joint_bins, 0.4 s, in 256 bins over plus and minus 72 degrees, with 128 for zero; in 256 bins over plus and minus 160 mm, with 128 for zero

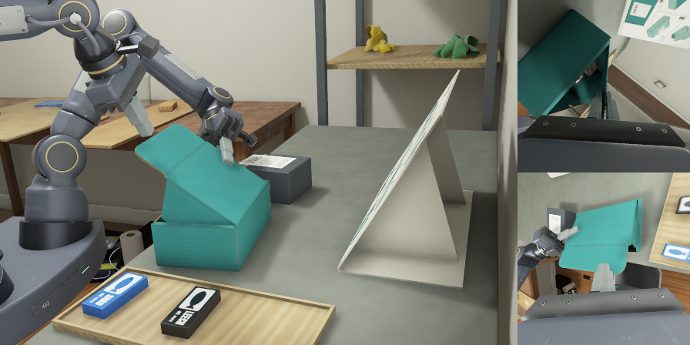R joints -30 9 2 91 -1 69 30, 407 -29 1036, 17 42 -89, 3 -91 -42, 0. L joints 42 24 37 108 52 47 4, 494 120 929, 36 -88 -32, 58 -6 81, 7. Torso joints 358. Base. Camera 820 -833 1237, -25 92 -31, 97 24 -6

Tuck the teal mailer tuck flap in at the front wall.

106 150 132 117 108 120 158 3 128 128 128 128 128 128 128 0 128 128 128 128
